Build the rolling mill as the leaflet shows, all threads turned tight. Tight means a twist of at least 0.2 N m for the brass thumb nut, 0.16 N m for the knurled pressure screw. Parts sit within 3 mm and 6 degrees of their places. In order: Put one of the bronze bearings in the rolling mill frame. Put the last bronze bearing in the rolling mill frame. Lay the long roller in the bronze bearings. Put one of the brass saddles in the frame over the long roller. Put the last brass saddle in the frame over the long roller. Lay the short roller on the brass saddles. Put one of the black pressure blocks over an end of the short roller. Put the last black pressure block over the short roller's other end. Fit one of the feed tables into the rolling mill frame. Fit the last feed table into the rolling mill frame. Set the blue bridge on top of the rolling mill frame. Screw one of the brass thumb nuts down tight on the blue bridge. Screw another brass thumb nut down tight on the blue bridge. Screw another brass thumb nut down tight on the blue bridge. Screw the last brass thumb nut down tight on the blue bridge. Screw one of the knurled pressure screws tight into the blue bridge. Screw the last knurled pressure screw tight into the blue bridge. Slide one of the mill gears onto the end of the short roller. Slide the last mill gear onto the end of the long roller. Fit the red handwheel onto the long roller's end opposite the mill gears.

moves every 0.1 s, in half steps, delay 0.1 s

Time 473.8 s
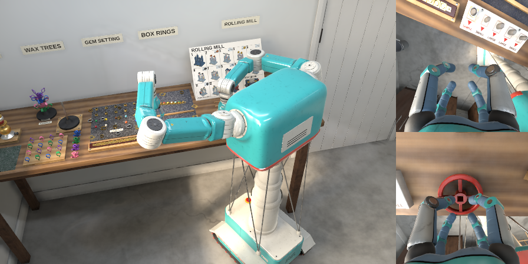C542 R522798605500600500583500444038t500474623i525500623m500526623r474500623e564745663 L436756562499600500523500597038t500525623i525500623m500474623r474500623e447712491

hold
R502498499
hold
hold
R498516504500498500500
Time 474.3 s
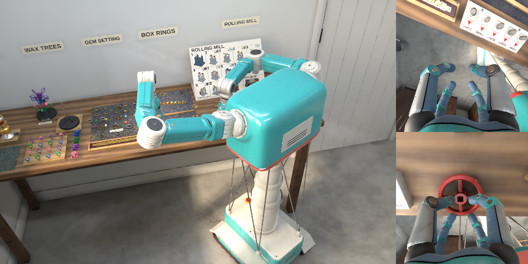C542 R522798605500600500583500444038t500474623i525500623m500526623r474500623e565745664 L436756562499600500523500597038t500525623i525500623m500474623r474500623e447712491

R495534506
R496540505500498500500
R498534501
R500520500
hold
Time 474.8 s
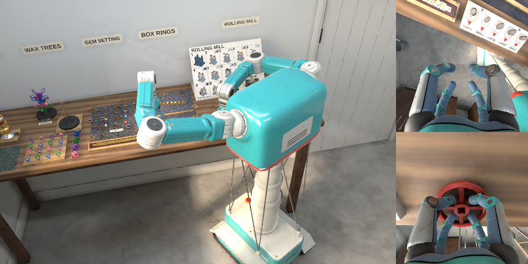C542 R521806607500600500584500445038t500474623i525500623m500526623r474500623e565750663 L436756562499600500523500597038t500525623i525500623m500474623r474500623e447712491

hold
hold
Rt500506500i495500500m500495500r505500500
hold
Rt500506500i495500500m500495500r506500500
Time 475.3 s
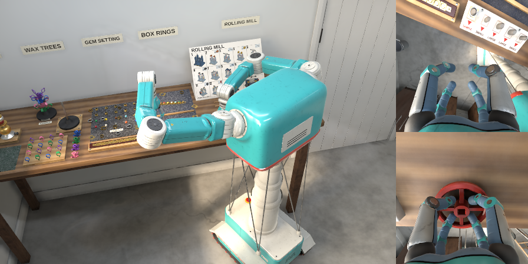C542 R521807607500600500584500445033t500477623i524500623m500524623r476500623e565750663 L436756562499600500523500597038t500525623i525500623m500474623r474500623e447712491

Rt500506500i495500500m500494500r506500500
Rt500506500i495500500m500495500r506500500
Rt500500499i495500500m500494500r501500500
Rt500503498i498500499m500497498r504500498
Rt500514493i484500492m500482491r518500491
Rt500524487i471500481m500470480r531500480
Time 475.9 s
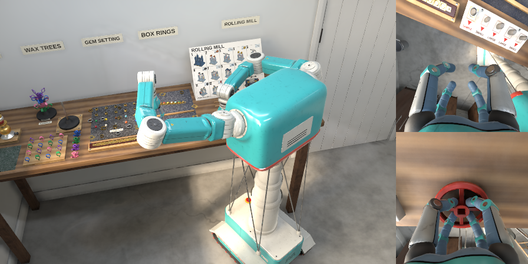C542 R521807607500600500584500446025t500481624i518500624m500519624r480500624e565750663 L436756562499600500523500597038t500525623i525500623m500474623r474500623e447712491

Rt500529481i465500473m500463472r538500471
hold
Rm500463471
Ri467500475
Rt500526483
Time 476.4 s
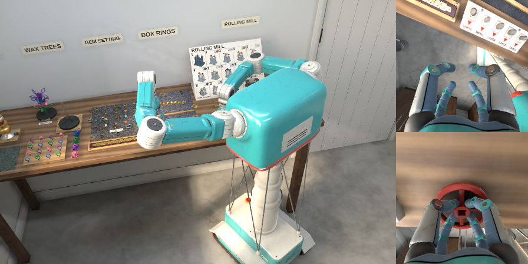C542 R521807607500600500584500445021t500484623i516500622m500518623r481500623e565750663 L436756562499600500523500597038t500525623i525500623m500474623r474500623e447712491

hold
R499482498
R499454498
R506424505500504500500
R519404515500510500500
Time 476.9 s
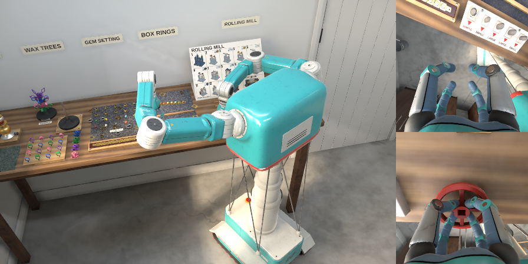C542 R521801607500600500584500445021t500484623i516500622m500518623r481500623e565748664 L436756562499600500523500597038t500525623i525500623m500474623r474500623e447712491

R536400530500518500500 L502498499
R553410542500528500500
R564420549500536500500
R566424552502540499500
R567426554500542497500
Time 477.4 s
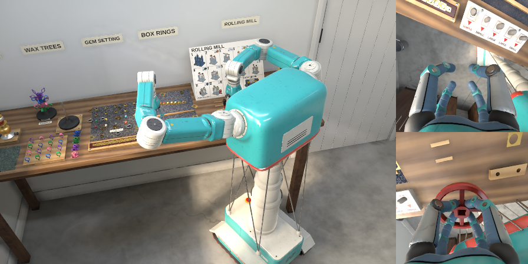C542 R533778617499600500568500427021t500484623i516500622m500518623r481500623e574735673 L436756562499600500523500597038t500525623i525500623m500474623r474500623e447712491

R569428556499542498500e584440543
R570432557500540500500e598430541
R573434558500538500500e601444533
R565446551502532499500e591466526
R553468542500522497500i467501475m499463471r537501471e573484516
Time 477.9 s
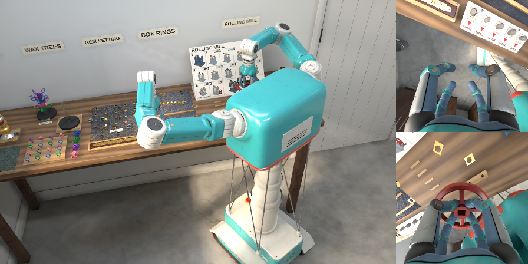C542 R552760632499600500537500407021t500484623i516500622m500518623r481500623e598721684 L436756562499600500523500597038t500525623i525500623m500474623r474500623e447712491

R534484527499512498500i467501475m499463471r537501471e550494509
Ri467501475m499463471r537501471
R503496500i467501475m498463471r537501471
Ri467501475m498463471r537501471
Ri467501475m498463471r537501471
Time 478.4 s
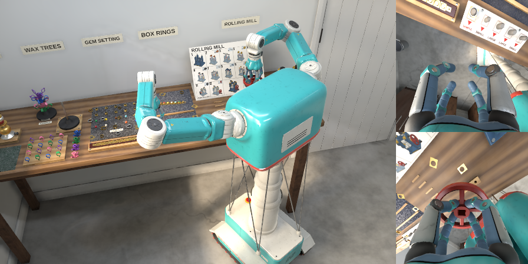C542 R558758637500600500530500404021t500484623i516500622m500518623r481500623e609719686 L436756562499600500523500597038t500525623i525500623m500474623r474500623e447712491

R499496498i467501475m498463471r537501471 L500498497 B497499495
Ri467501475m498463471r537501471 B491499482
Ri467501475m498463471r537501471 L502496496 B483500463
Ri467501475m498463471r537501471 B479500447
R506494495i467501475m498463471r538501471 L504494499 B480499446
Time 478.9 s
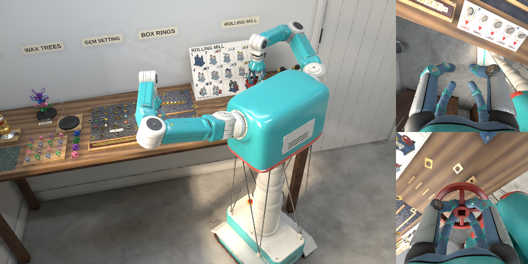C542 R564758633500600500525499403021t500484623i516500622m500518623r481500623e614719682 L439756564499600500528500596038t500525623i525500623m500474623r474500623e447712491

Rt499526483i467501475m498463470r537501471 B485497456
Rt499526483i467501475m498463470r537501471
Rt499526483i467501475m498463470r537501471 L499500498
R497496500t499526483i467501475m498463471r537501471 L498500497
Rt499526483i467501475m498463471r538501471
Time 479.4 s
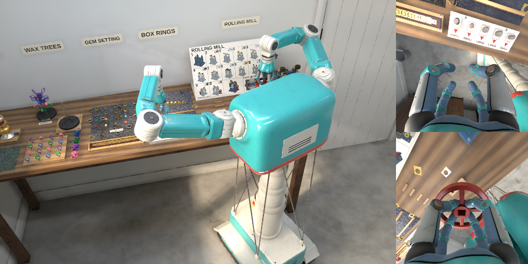C542 R573758631500600499516499401021t500484623i516500622m500518623r481500623e630719672 L442756573499600500536501593038t500525623i525500623m500474623r474500623e443712501

Rt499526483i467501476m498463471r538501471
R502494499t499526483i467501476m497463471r538501471
Rt499526483i467501476m497463471r538501471
Rt499526483i468501476m497463471r538501471
Ri468501476m497463471r538501471
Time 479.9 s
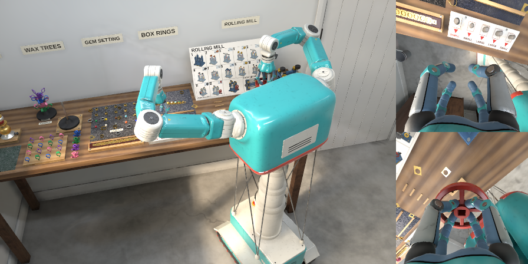C542 R573758630500600500516499401021t500484623i516500622m500518623r481500623e630719672 L442756573499600500536501593038t500525623i525500623m500474623r474500623e443712501

Ri468501476m497463471r538501471
R503486498497502500500i468502476m497463471r538501471 B500500500
R509462493488504494500i468502476m497463471r538501471
R526444488477510490500i468502476m497463471r538501471
R558446473465516487500t499525483i468502476m497463471r538501470
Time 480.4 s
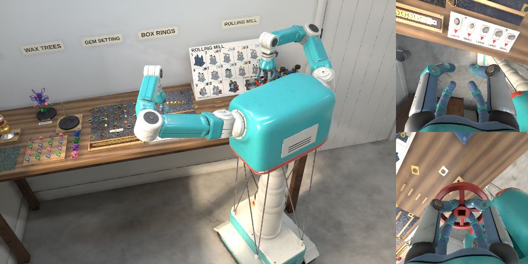C542 R575753629503600493514493401021t500484623i516500622m500518623r481500623e631718672 L442756573499600500536501593038t500525623i525500623m500474623r474500623e443712501

R583460466455520484500t499525483i468502476m497463471r538501470
R590480466449522484500t499525483i468502476m497463471r538501470
R585496469448522482500t499525484i468502476m497463471r538502470
R578506473448524485500t499525484i468502476m497463471r538502470
R574510478447526488500t499525484i468502477m497463471r538502470
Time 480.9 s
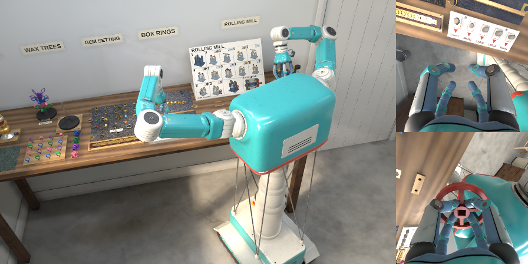C542 R596748620511586451491451413021t500484623i516500622m500518623r481500623e652721670 L442756573499600500536500593038t500525623i525500623m500474623r474500623e443712501

R572512485449528489500t499525484i468502477m497463471r538502470
R567514491450528491500t499525484i468502477m497463471r538502470
R562518498449530494500t499525483i468502476m497463470r538502469
R559522505449532494500t499525484i468502477m497463470r538502470
R561526513452534494500t499525484i468502477m497463470r538502470
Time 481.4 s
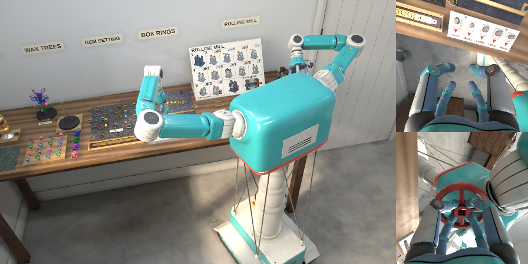C542 R614752616497552414467419452021t500484623i516500622m500518623r481500623e684726654 L442756573499600500536500593038t500525623i525500623m500474623r474500623e443712501

R560528522456536496500t499525484i468502477m497463471r538502470
R560532532459538496500t499525484i468502477m497463471r538502470
R560536542459542496500t499525484i468502477m497463471r538502470
R562542551462544497500t499525484i468502477m497463471r538502470
R561546559465544497500t499525484i469502477m497463471r538502470
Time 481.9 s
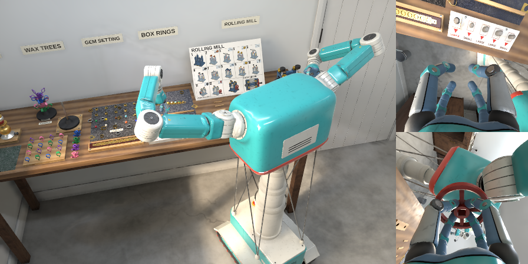C542 R629760624464514408456410504021t500484623i516500622m500518623r481500623e697716636 L442756572499600500536500593038t500525623i525500623m500474623r474500623e443712501

R562550566466546496500t499525484i469502477m497463471r538502470
R561552569471546495500t499525484i469502477m497463471r538502470
R559552573476544496500t499525484i469502477m497463470r538502470
R556552575481544495500t499525484i469502477m497463470r538502470
R551550579484542492500t499525484i469502477m497463470r538502470
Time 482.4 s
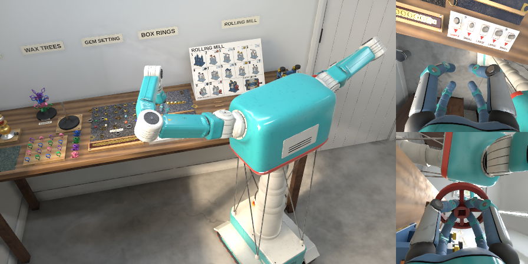C542 R645774644428493431465418545021t500484623i516500622m500518623r481500623e699722636 L442756572499600500536500593038t500525623i525500623m500474623r474500623e443712501

R547550580485540491500t499525484i469502477m496463470r538502470
R542550584488540491500t499525484i469502478m496463471r538502471
R533550585491540489500t499525484i469502478m496463471r538502471
R516550586493538488500t499525484i469502478m496463470r538502470
R493544576494536489500t499525484i469502478m496463470r538502470e491536515
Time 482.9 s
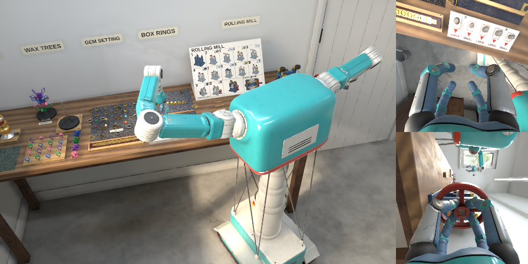C542 R656789667407495464479427565021t500484623i516500622m500518623r481500623e700735638 L442756573499600500536500593038t500525623i525500623m500474623r474500623e443712501

R468528547498530491500t499525484i469502478m496463470r538502470
R459510522499520493500t499525484i469502478m496463470r538502470
R474500505t499525484i469502478m496463470r538502470
Rt499525484i469502478m496463470r538502470
R497496500500500500500t499525484i469502478m496463470r538502470
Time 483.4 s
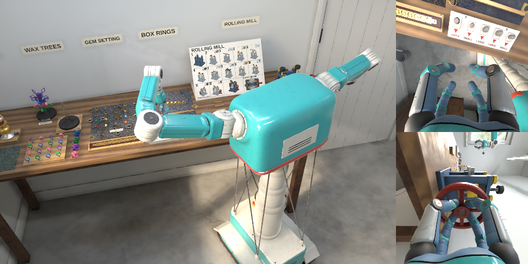C542 R651795676402500482487429570021t500484623i516500622m500518623r481500623e699739640 L442756572499600500536500593038t500525623i525500623m500474623r474500623e443712501

Rt499525484i469502478m496463470r538502470
R499494498t499525484i470502478m496463470r538502470
Rt499525484i470502478m496463470r538502470
Rt499525485i470502479m496463471r538502470
Rt499525485i470502479m496463471r538502470
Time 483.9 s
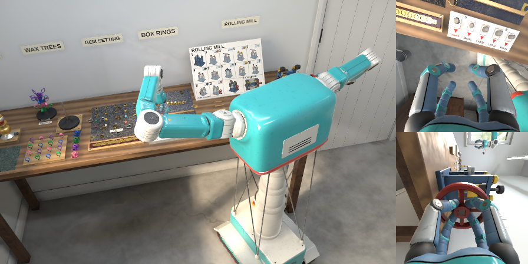C542 R650795676402500482487429570021t500484623i516500622m500518623r481500623e699738640 L442756573499600500536501593038t500525623i525500623m500474623r474500623e443712501

R493492498t499525484i470502478m496463470r538502469
R477486493502502499500t499525484i470502479m496463470r538502470
R461482489500502497500t499525484i470502479m496463470r538502470
R457486490500502497500t499525484i470502479m496463470r538502470
R465492491t499525484i470502479m496463470r538502470
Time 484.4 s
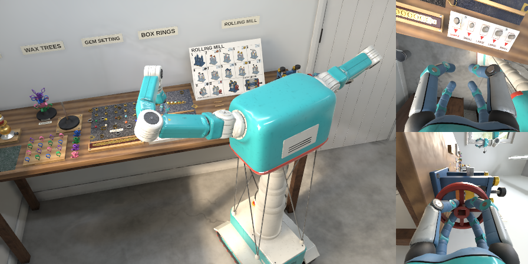C542 R644793675401501483487429570021t500484623i516500622m500518623r481500623e699735639 L442756572499600500536500593038t500525623i525500623m500474623r474500623e443712501

R482496496t499525484i470502479m496463470r538502470
R496496498t499525484i470502479m496463470r538502470
Rt499525484i470502479m496463470r538502470
Rt499525484i470502479m496463470r538502469
R499496498t499525484i470502479m496463470r538502469
R493496498t499525484i470502479m496463470r538502470
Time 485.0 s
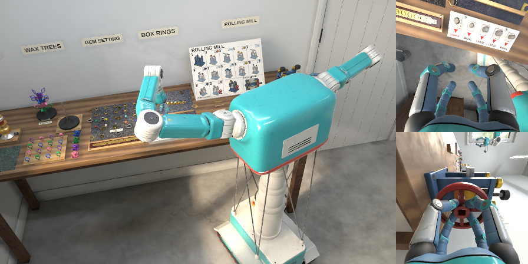C542 R641792674401502484487429570021t500484623i516500622m500518623r481500623e699734639 L442756573499600500536500593038t500525623i525500623m500474623r474500623e443712501

R490496497t499525484i470502479m496463470r538502470
R489496496t499525484i470502479m496463470r538502470
R489496496t499525484i470502480m495463470r538502470
R490496497t499525484i470502480m495463470r538502470
R490496497t499524484i471502480m495463470r538502470
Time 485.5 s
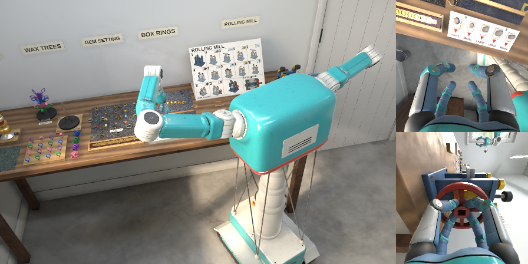C542 R638792674401502484487429570021t500484623i516500622m500518623r481500623e699734639 L442756573499600500536501593038t500525623i525500623m500474623r474500623e443712501

R489496496t499524484i470503479m495463470r538502470
R488496497t499525484i471503480m495463470r538502470
R488496497t499524485i471503480m495463470r538502470
R489496496t499524485i471503480m495463470r538502470
R491496495t499524485i471503480m495463470r538502470
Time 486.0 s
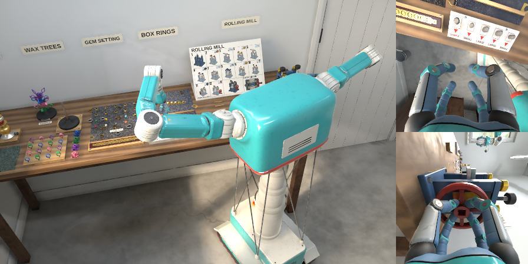C542 R635793673401502484487429570021t500484623i516500622m500518623r481500623e699734639 L442756573499600500536500593038t500525623i525500623m500474623r474500623e443712501

R490496497t499524485i471503480m495463470r538502470
R490496497t499524485i471503480m495463470r538502470
R492496496t499524485i471503480m495463470r538502470
Rt499524485i471503480m495463470r538502470
R499496498t499524485i471503480m495463470r538502470
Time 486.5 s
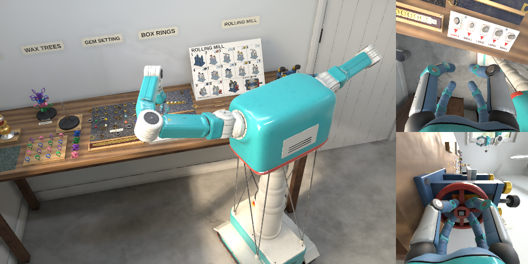C542 R633793673401502484487429570021t500484623i516500622m500518623r481500623e699734640 L442756573499600500536501593038t500525623i525500623m500474623r474500623e443712501

Rt499524484i471503480m495463470r538502469
Rt499524485i471503481m495463470r538502470
Rt499515492i481502490m498475485r526502485
Rt500503499i496500499m499495498r505500498
Rt500499500i501500500m500501500r499500500
Rt500498500i502500500m500502500r498500500
Rt500497499i503500499m500503499r498500499
Rt500494499i506500499m500506499r496500499
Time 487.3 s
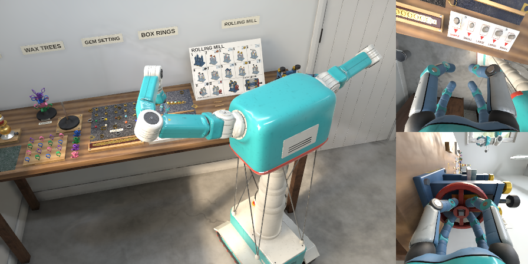C542 R633792673401502484487429569026t500481624i518500623m500520623r478500624e699734640 L442756573499600500536500593038t500525623i525500623m500474623r474500623e443712501

Rt500493499i507500500m500505500r495500499
Rt500495500
Rt500498500r499500500
Ri502500501
hold
hold
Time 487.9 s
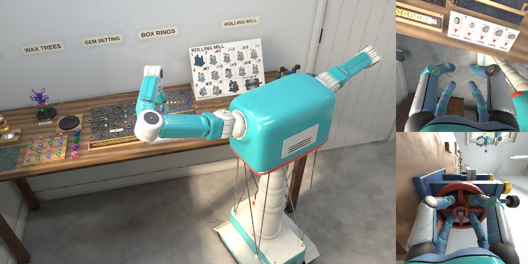C542 R633792673401502484487429569038t500474623i525500623m500525623r474500623e699734640 L442756572499600500536500593038t500525623i525500623m500474623r474500623e443712501

hold
R499498498
R507498499
R525498503
R547498509
R563496512
